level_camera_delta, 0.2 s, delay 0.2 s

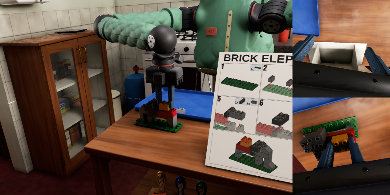R 42 313 797, 0 100 1, 87 0 -49, 30. L 485 80 761, 0 100 0, 80 0 -60, 110. Camera 400, -2 34 94, 100 7 0

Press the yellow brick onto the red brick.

R499498500500500500489 L499501498500500500500
